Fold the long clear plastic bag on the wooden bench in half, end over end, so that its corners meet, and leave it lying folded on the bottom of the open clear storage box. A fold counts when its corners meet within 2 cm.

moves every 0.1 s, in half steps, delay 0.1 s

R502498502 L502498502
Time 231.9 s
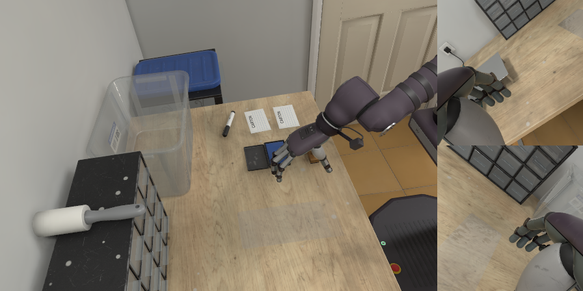C545 R531685405500600500400500492114t515476637i521609641m504609641r487610636l472611618e642610439 L608661309500600500600500508114t515524637i521391641m504391641r487390636l472389618e702593368

R502492502 L502492502
R502480502e500482500 L502480502e498482500
R502460502e500464500 L502460502e500464500
R502442502e500448500 L504442503e500448500
R504432503e502442502 L504430503e500444500
R504434503e502442502 L502434502e500444500
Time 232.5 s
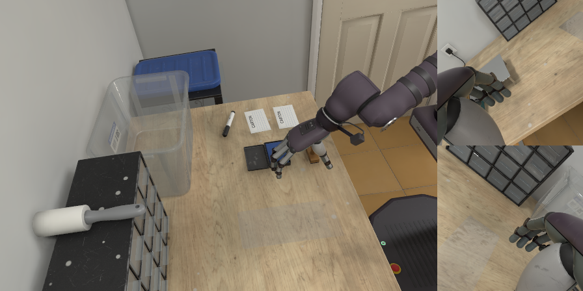C545 R531680405500600500400500492114t515476637i521609641m504609641r487610636l472611618e642606439 L608656309500600500600500508114t515524637i521391641m504391641r487390636l472389618e702589368

R502438502e500444500 L502438502e500444500
R502444502e500446498 L502446502e498444500
R502456502e499450496 L502456502e498444500
R502472502e499464496 L504472503e498460500
hold
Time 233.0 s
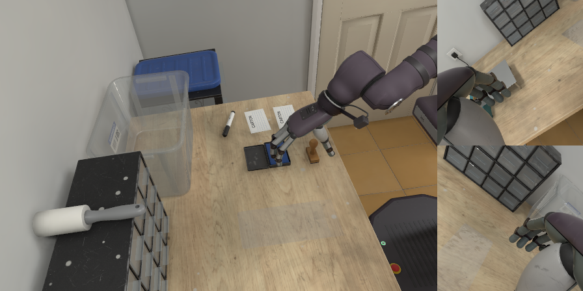C545 R531668405500600500400500492114t515476637i521609641m504609641r487610636l472611618e642594439 L608644309500600500600500508114t515524637i521391641m504391641r487390636l472389618e702578368

hold
hold
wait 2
Ri501500500r500490501l500498501
Ri502500500m501500500r501455493l499475508
Ri502500500m502500500r502431468l501436497
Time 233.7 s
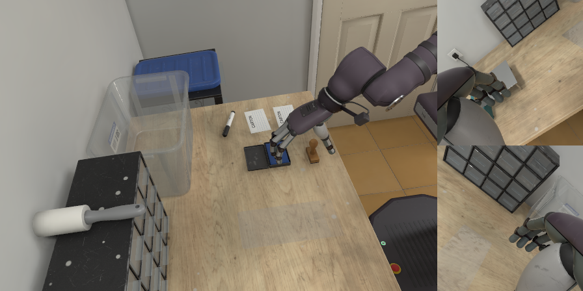C545 R531667405500600500400500492114t515476637i522609641m504609641r488603637l472609619e642592439 L608643309500600500600500508114t515524637i521391641m504391641r487390636l472389618e702575368

Ri502500500m502500500r503438442l505424462
Rr502468445l506451438
hold
Rr501500489l502502479
Rr501501496l501501495
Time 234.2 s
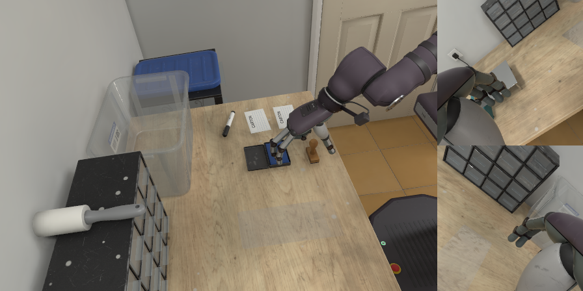C545 R531667405500600500400500492114t515475637i524609641m506609641r491532574l477530568e642592439 L608643309500600500600500508114t515524637i521391641m504391641r487390636l472389618e702575368

R506506499t500510502i500488500m500488500
R515522497t500511502r500500499
R529550489500500498500t500515502i500489500m500488500
R542578481t500511501i500489500m500488500
R553600475501500496500i500488500m500488500
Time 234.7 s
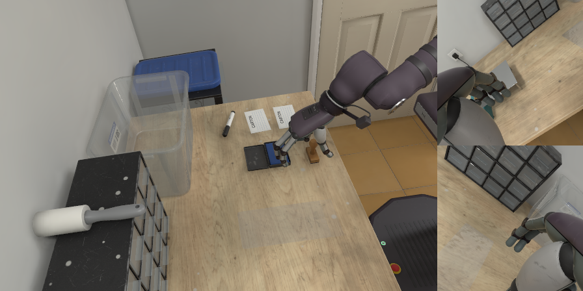C545 R532670404500600500400500492097t515486639i524597641m506597641r491532570l478531563e643593438 L608643309500600500600500508114t515524637i521391641m504391641r487390636l472389618e702575368

R560614473499500496500t500502498i500489500m500488500
R560616473499500496500t500504498i500488500m500488500
R560616473499500496500t500509499i500489500m500489500 L501498504
R553600477t500511500i500495500m500495500
R542580481501502496500t500511500i500496500m500496500
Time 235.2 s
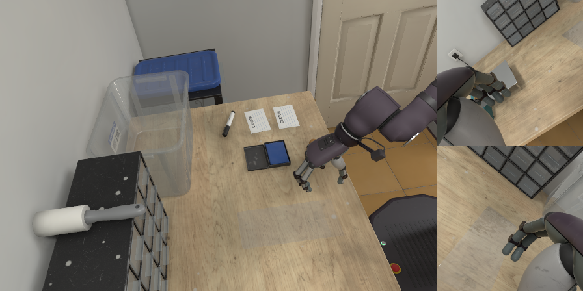C545 R545694398504600500400504492062t515500640i524577641m506577641r491532570l478531563e648600427 L608643309500600500600500508114t515524637i521391641m504391641r487390636l472389618e702575368

R529552489t500502500i500497499m500497499
R517528495t500513499i499489498m500490497r500500497l500501498
R508510500t500502500i500499500m501500500r500499500l500501500
Rt500502500i500502501m500503501r500500501
Rm500505502l500500501
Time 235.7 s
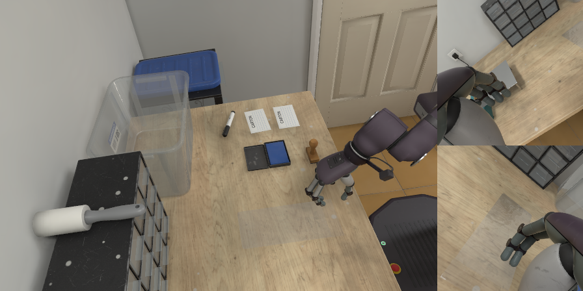C545 R549703396505600500400505493042t515512639i523569640m506570639r491532569l478532562e649603424 L608643309500600500600500508114t515524637i521391641m504391641r487390636l472389618e702575368

R502498502
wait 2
R503496505
hold
R503496505
hold
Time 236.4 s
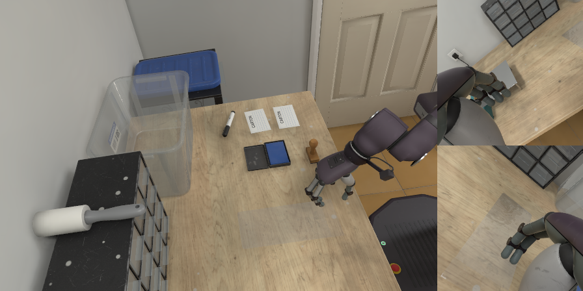C545 R549703396505600500400505493050t515510640i524574641m506575641r491532571l478532563e650603424 L608643309500600500600500508114t515524637i521391641m504391641r487390636l472389618e702575368

hold
Rt507488500i498490501m498490501
Ri499492502m497491503
Rt505489500i500492502m498491503
Ri500490500m499489500
Ri499489499m500487498
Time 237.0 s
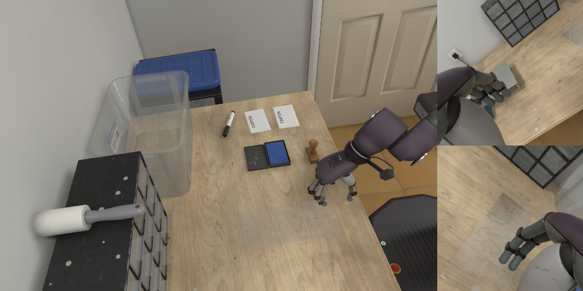C545 R549703396505600501400505493053t522497640i523565643m504565644r491532571l478532563e650603424 L608643309500600500600500508114t515524637i521391641m504391641r487390636l472389618e702575368

Ri498488498m501487497
Ri499491498
Rm500496499
hold
hold
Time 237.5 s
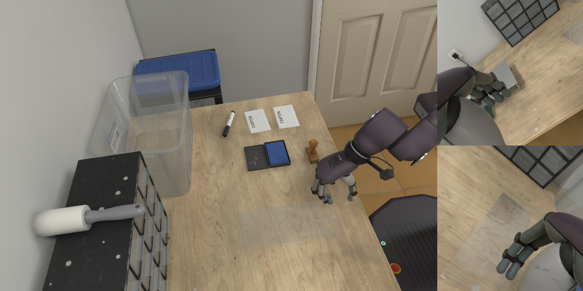C545 R549703396505600500400505493038t522496640i521550640m504550641r491532571l478532563e650603424 L608643309500600500600500508114t515524637i521391641m504391641r487390636l472389618e702575368

R500518502
R500540502500498500500
R498564502
R498572502
R500564502
R502548502
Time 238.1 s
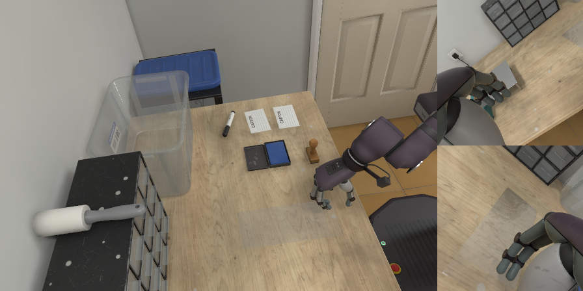C545 R549713396505600501400505492038t522496640i521549640m504549641r491532571l478532563e647609421 L608643309500600500600500508114t515524637i521391641m504391641r487390636l472389618e702575368

R502534502
R502526502
R502524502
R502522500
R502514500
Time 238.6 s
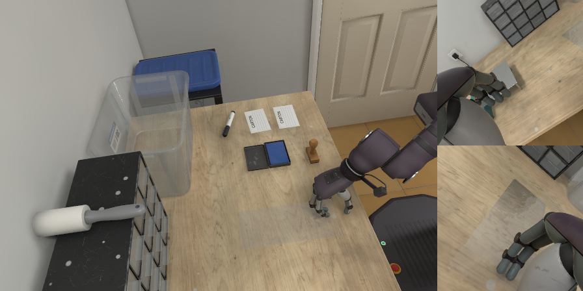C545 R549720396505600501400505492038t522496640i521549640m504549641r491532571l478532563e645613419 L608643309500600500600500508114t515524637i521391641m504391641r487390636l472389618e702575368

hold
hold
hold
R502502502e495496505
Ri500501501e490490510
Re487484516
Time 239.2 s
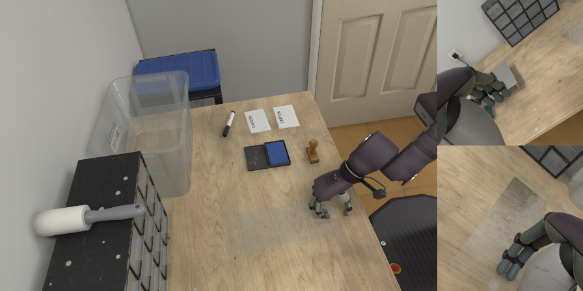C545 R549721396505600501400505492037t522496640i521548640m504549640r491532571l478532563e645613419 L608643309500600500600500508114t515524637i521391641m504391641r487390636l472389618e702575368

Re484482517
Re484482517
Re484484517
Re486484518
Re486484518
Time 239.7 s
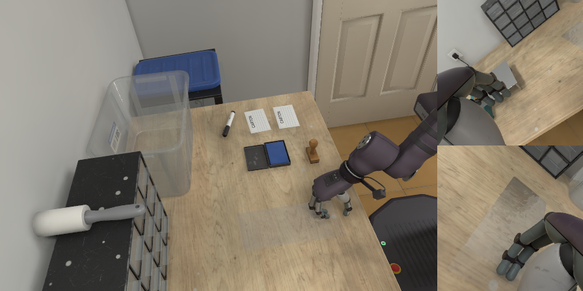C545 R548721396505600501400505492037t522496640i521548640m504549640r491532571l478532563e642609423 L608643309500600500600500508114t515524637i521391641m504391641r487390636l472389618e702575368

Re484484519
Re484486519
Re484486519
Re484486519
Re482486521
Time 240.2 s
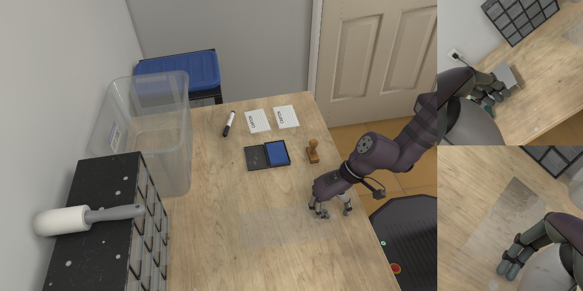C545 R548721396505600501400505492037t522496640i521548640m504549640r491532571l478532563e639606426 L608643309500600500600500508114t515524637i521391641m504391641r487390636l472389618e702575368

Re479486523
Re476486528
Re472484531
Re464484538
Re456482549
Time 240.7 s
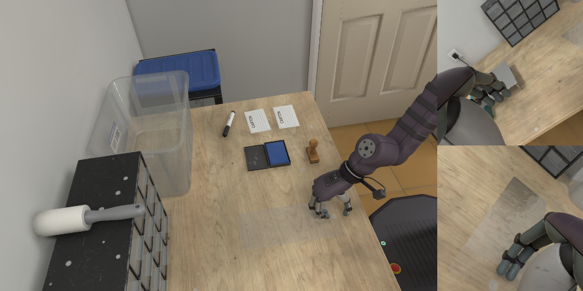C545 R548721396505600501400505492037t522496640i521548640m504549640r491532571l478532563e635603431 L608643309500600500600500508114t515524637i521391641m504391641r487390636l472389618e702575368

Re446484559
Re436488567
Re431492574
Re428498578
Re428506580
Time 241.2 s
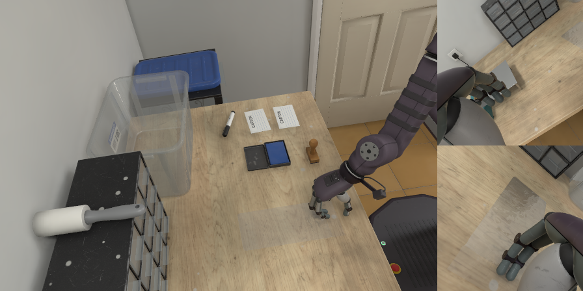C545 R549721396505600501400505492037t522496640i521548640m504549640r491532571l478532563e625600443 L608643309500600500600500508114t515524637i521391641m504391641r487390636l472389618e702575368

Re428514580
Re430522580
Re432528579
R511504504498500500500e448524561
R523506506
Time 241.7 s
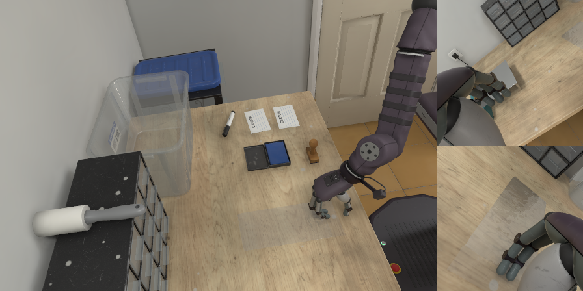C545 R549721396505600501400505492037t522496640i521548640m504549640r491532571l478532563e609603461 L608643309500600500600500508114t515524637i521391641m504391641r487390636l472389618e702575368

R546506507
R566506506
R580506509
R586506510
R575506510501500506500
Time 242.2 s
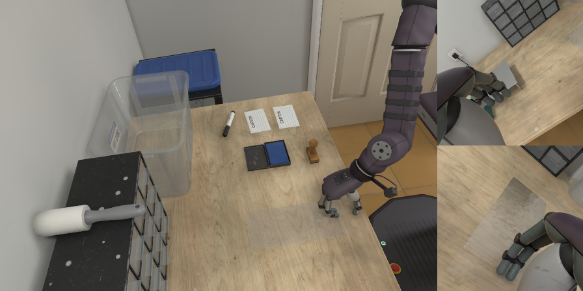C545 R557721396505600500400504492037t522496640i521548640m504549640r491532571l478532563e609601464 L608643309500600500600500508114t515524637i521391641m504391641r487390636l472389618e702575368

R562508508499500516500
R548508507499500524500
R540510505499500528500
R536510505498500530500
R533510506496500532500i500502501
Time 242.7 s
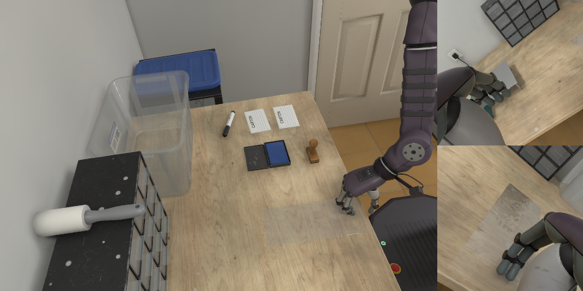C545 R567721397493600499401493492037t522496640i521548640m504549640r491532571l478532563e612599463 L608643309500600500600500508114t515524637i521391641m504391641r487390636l472389618e702575368

R533512506496498532500i500502501
R533512506498498532500i500502501
R531512506498500530500i499501501
R528512505499500526500i499498500e497526463
R526512505498500524500i499496500e494528466
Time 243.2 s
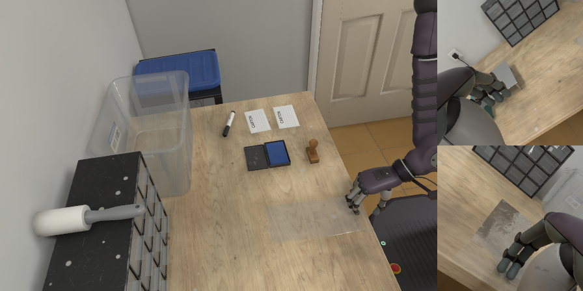C545 R572722397468595497405468492040t522496640i521552642m504551641r491532571l478532563e614601455 L608643309500600500600500508114t515524637i521391641m504391641r487390636l472389618e702575368

R524512504498500522500i500492498
R524512504498500520500i500490496
R522512504499500518500i500489495
R520512504499500518500i500491495
R519510506499500518500i500493496
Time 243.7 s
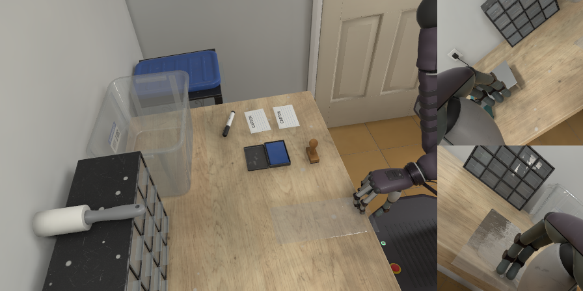C545 R575722397455589496411455493038t522496640i521548641m504551641r491532571l478532563e613605450 L608643309500600500600500508114t515524637i521391641m504391641r487390636l472389618e702575368

R515510505499498514500i499496497
Ri499500499
Ri498504502
Ri498508504
Ri498509505m501496499
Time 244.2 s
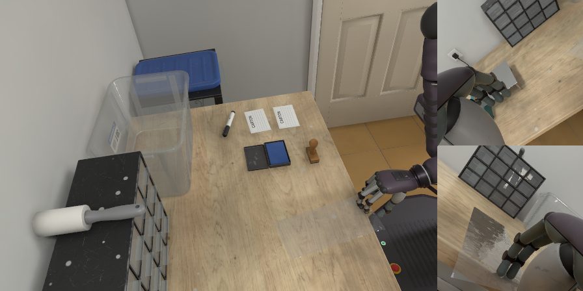C545 R577722398447584495416447493038t522496640i521546638m504552641r491532571l478532563e614608445 L609643309500600500600500508114t515524637i521391641m504391641r487390636l472389618e702575368

Ri499508504m501494498
Ri501499500m501492497
R504506503i502495498m500490497
Rm500488496
Rm500488496
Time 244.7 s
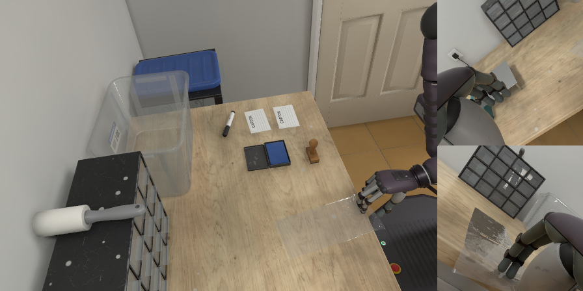C545 R576722398447584495416446493040t522496640i520551642m504550641r491532571l478532563e614608445 L608643309500600500600500508114t515524637i521391641m504391641r487390636l472389618e702575368

Rm501488496
Rm501491497
Rm500494498
R504508503500500498500m500498500
Rm499501501
Rm499504502
Rm499506502
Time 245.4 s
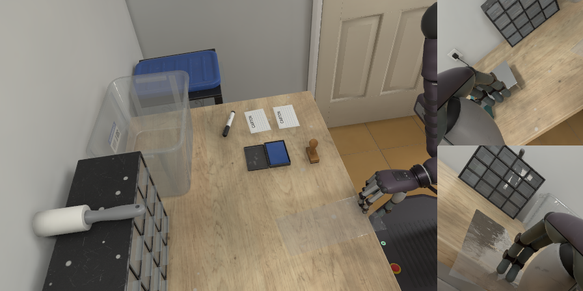C545 R577722398447584495416446492038t522496640i521550641m504547640r491532571l478532563e615608445 L609643309500600500600500508114t515524637i521391641m504391641r487390636l472389618e702575368

R501508504m500504502
Rm501501501
Ri500498499m501498500
hold
Ri500497498
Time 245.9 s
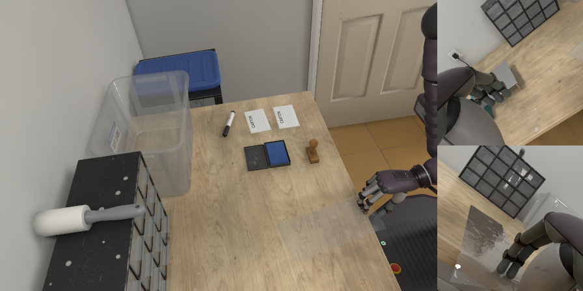C545 R577722398447584495416446493039t522496640i521550641m504551640r491532571l478532563e614608445 L609643309500600500600500508114t515524637i521391641m504391641r487390636l472389618e702575368

Ri500497498
Ri500496498
Ri500497499
Ri500499501
hold
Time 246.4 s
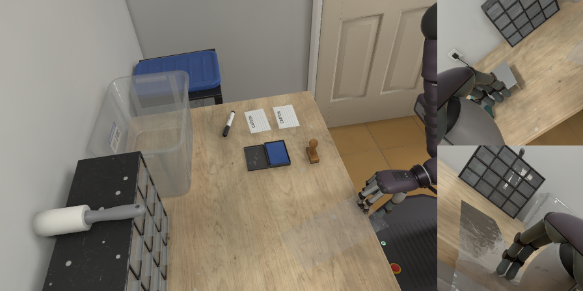C545 R577722398447584495416446493038t522496640i521548640m504551641r491532571l478532563e614608445 L609643309500600500600500508114t515524637i521391641m504391641r487390636l472389618e702575368

R502506502500502498500i499501502
R496506501500508498500i499502502
R492506499500514498500i499503502
R488508500500520500500i500504502
R488508500500522500500i500504501
R490506498500526500500i501503500
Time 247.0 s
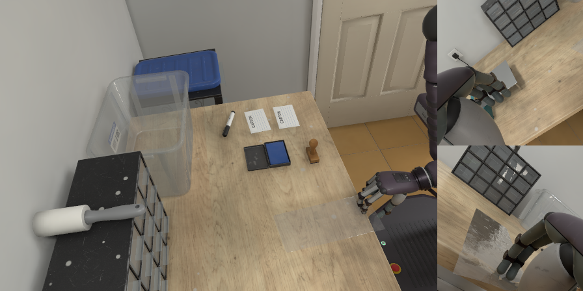C545 R576722397446584499416446499039t522496640i520551642m504549640r491532571l478532563e615609444 L609643309500600500600500508114t515524637i521391641m504391641r487390636l472389618e702575368

R492506499500526498500i502500498
R494506497500528498500i501498499
R494506497500528498500i500497499
R494506497500528500500
R494504497500526500500
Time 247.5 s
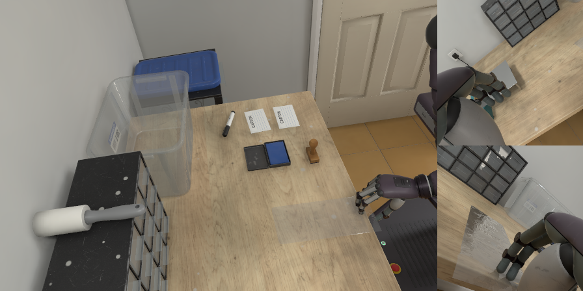C545 R574722397447585509417447514038t522496640i521550641m504549639r491532571l478532563e616612440 L609643309500600500600500508114t515524637i521391641m504391641r487390636l472389618e702575368

R496496499500518500500
R498488502i499499500
R501486504500492500500
R505488507500478500500
R508492510500466500500i501500500
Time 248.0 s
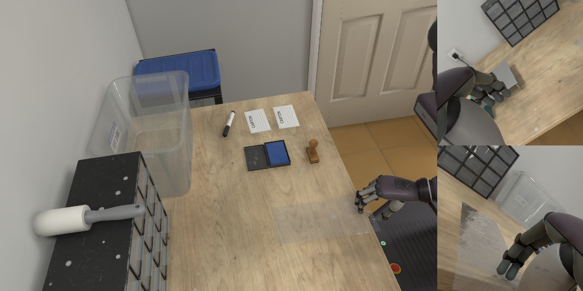C545 R574721396448585513418447520038t522496640i520549641m504549641r491532571l478532563e617613438 L608643309500600500600500508114t515524637i521391641m504391641r487390636l472389618e702575368

R510496512500460500500
R510496512498460500500 L502498502
R512500510498460500500
R511506508498470500500
R507512507500480500500
